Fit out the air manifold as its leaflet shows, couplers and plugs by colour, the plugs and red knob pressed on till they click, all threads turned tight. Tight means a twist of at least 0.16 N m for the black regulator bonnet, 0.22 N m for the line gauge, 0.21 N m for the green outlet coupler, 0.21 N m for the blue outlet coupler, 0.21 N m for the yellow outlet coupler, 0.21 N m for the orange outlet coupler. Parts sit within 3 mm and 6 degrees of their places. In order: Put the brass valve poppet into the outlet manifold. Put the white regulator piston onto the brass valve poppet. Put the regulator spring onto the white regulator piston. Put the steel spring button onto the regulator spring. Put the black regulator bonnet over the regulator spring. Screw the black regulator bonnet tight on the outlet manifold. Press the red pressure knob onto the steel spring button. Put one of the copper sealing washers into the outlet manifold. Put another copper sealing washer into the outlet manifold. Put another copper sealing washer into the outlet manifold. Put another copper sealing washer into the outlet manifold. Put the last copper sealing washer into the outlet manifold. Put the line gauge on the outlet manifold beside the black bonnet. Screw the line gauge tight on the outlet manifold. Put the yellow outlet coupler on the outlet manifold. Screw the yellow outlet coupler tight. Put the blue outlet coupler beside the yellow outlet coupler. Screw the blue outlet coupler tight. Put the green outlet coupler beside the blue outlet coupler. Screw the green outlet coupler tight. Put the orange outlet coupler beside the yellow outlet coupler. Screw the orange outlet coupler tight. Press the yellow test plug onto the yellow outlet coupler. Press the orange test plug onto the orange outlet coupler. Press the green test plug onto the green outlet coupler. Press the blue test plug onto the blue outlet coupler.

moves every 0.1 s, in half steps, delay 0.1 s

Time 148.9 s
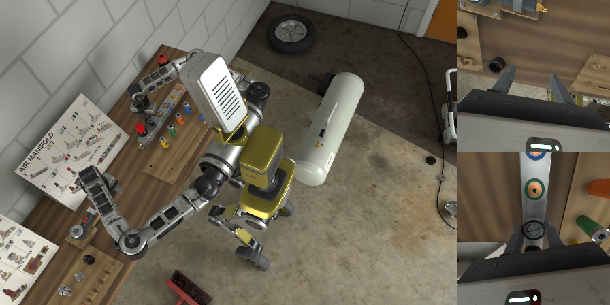C559 R370844499500600500590501456042e437778525 L351822392500600500546500589069e393778334

R502500501500618500500
R502500501500620500500e498482492
R502500501500620500500
R502500501500620500500
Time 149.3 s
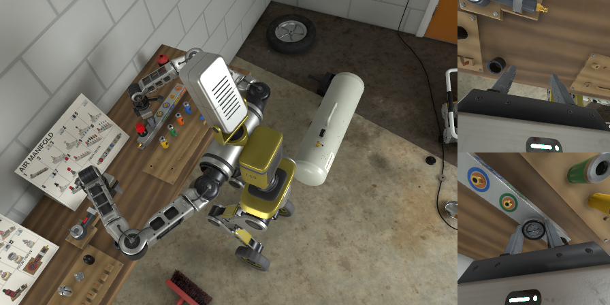C559 R370844500500600501521501402042e437775524 L351822392500600500546500589069e393778334

R502500501500618500500
R500500500500618500500
R500500500500620500500
R500500500500620500500
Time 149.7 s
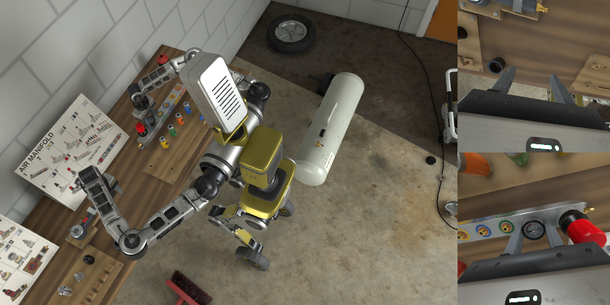C559 R371844500500600500437501422042e437773523 L351822392500600500546500589069e393778334

R500500500500620500500
R500500500500620500500e499480488
R500500500500618500500
R500500500500618500500
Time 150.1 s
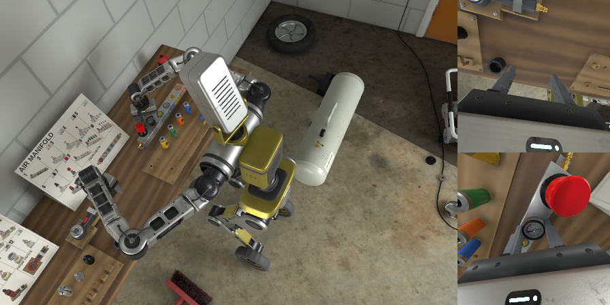C559 R371844500501600500400501500042e437770521 L351822392500600500546500589069e393778334

R500500500500620500500
R500500500500620500500
R500500500500610500500
R500500500500568500500
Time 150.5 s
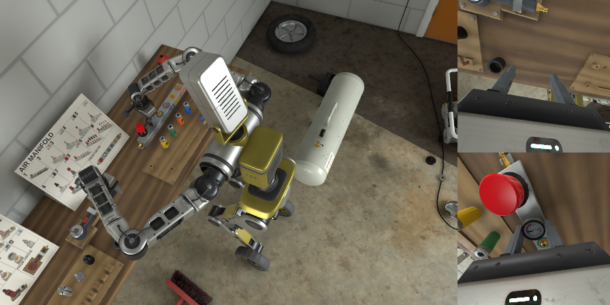C559 R371844500500600499436501577042e436767518 L351822392500600500546500589069e393778334

R500500500500524500500
hold
hold
R500500500500452500510
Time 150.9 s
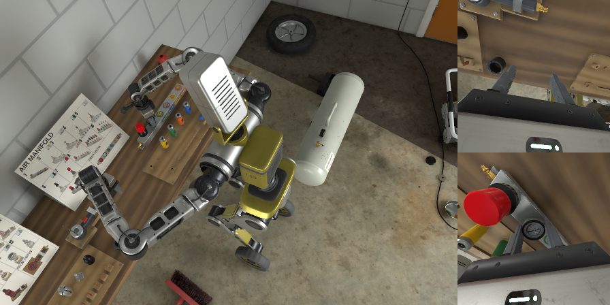C559 R371844500500600499445501583042e436766518 L351822392500600500546500589069e393778334

R500500500500402500500
R500500500502384501500
R500500500502382501500
R502500501500382500500
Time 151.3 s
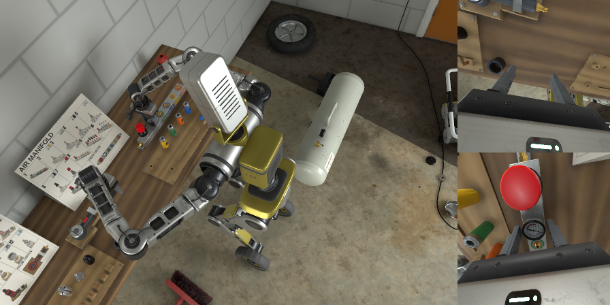C559 R371844499500600500402500518052e437770521 L351822392500600500546500589069e393778334

R499500502500382500500
R500502500500382500500
R500500500500382500500e500508504
R500500500500382500500
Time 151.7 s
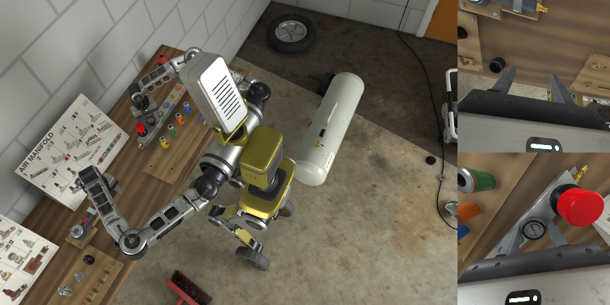C559 R371844500500600500424500435052e437773523 L351822392500600500546500589069e393778334

R500500500500382500500
R500500500500382500500
R500500500500382500500
R500500500500382500500
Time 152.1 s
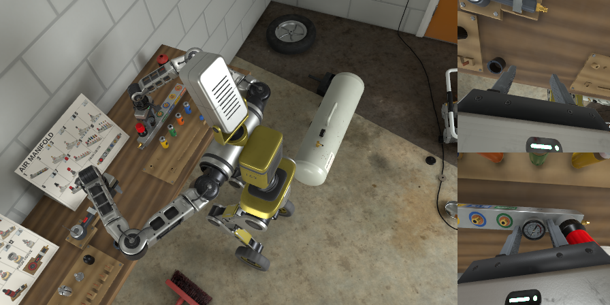C559 R371844500500600500502500400052e437776524 L351822392500600500546500589069e393778334

R500500500500382500500
R500502500500382500500
R500500500500382500500
R500500500500382500500e501506503
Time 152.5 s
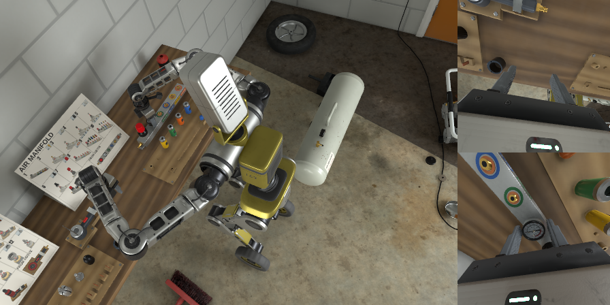C559 R371844500500600500579500439052e437779525 L351822392500600500546500589069e393778334

R500500500500398500460
R500500500500480500460
R500500500500568500460
R500500500500608500500
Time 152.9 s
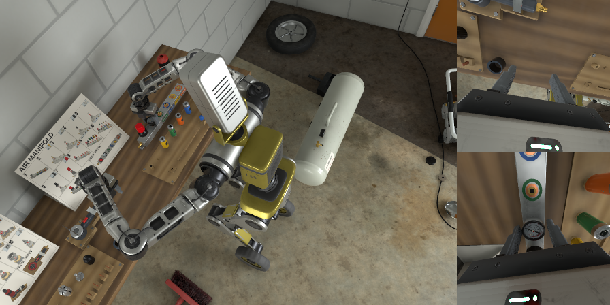C559 R371844500500600500588500453052e437779525 L351822392500600500546500589069e393778334

R500500500500616500500e498488495
R500500500500616500460
R500500500500616500490
R500500500500616500490
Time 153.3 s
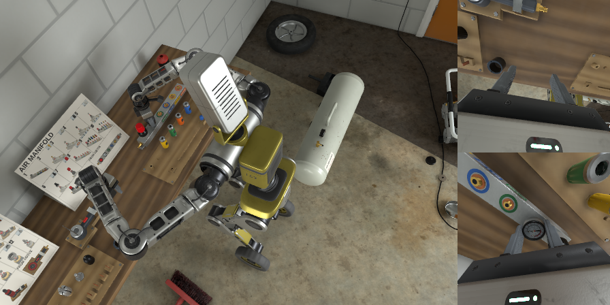C559 R371844500500600500521500402041e437776524 L351822392500600500546500589069e393778334

R500500500500616500490e499484493
R500500500500616500500
R500500500500616500500
R499500502500616500500
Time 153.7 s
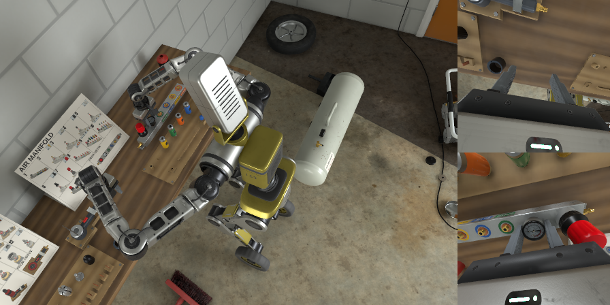C559 R371844499500600500439500421041e437773523 L351822392500600500546500589069e393778334

R499500502500616500500
R499500502500618500500
R499500502500618500500e499482488
R499500502500616500500
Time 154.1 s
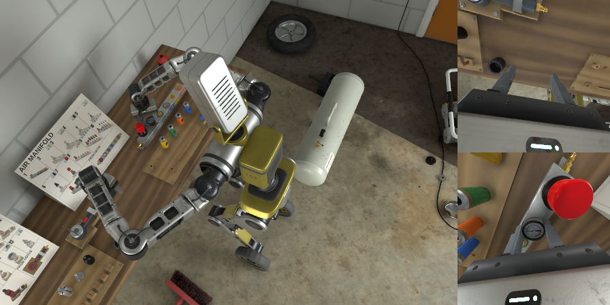C559 R371844499500600500400500497041e437770521 L351822392500600500546500589069e393778334

R501500503500608500500
R501500503500568500500
hold
R502500501500506500500
